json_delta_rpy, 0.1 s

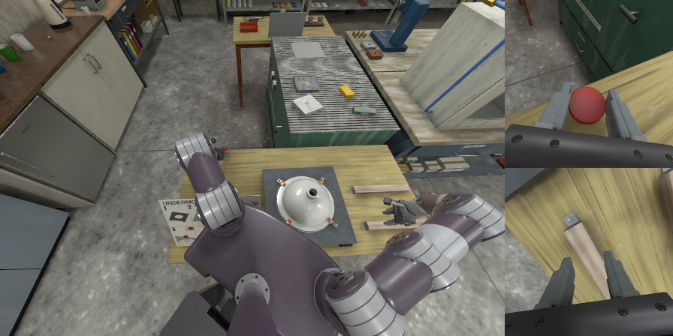R 519 -387 128, 0 1 -100, 95 32 0, 42. L 425 546 57, 81 3 -59, 4 -100 0, 48. Base. Head 34 60. Camera -2 40 946, 41 28 -87, 56 -83 0

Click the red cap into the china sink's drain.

{"left": {"position": {"x": 2.6, "y": -22.2, "z": 8.5}, "rotation": {"roll": -0.1, "pitch": -0.1, "yaw": -2.5}, "grip": 0.40}}
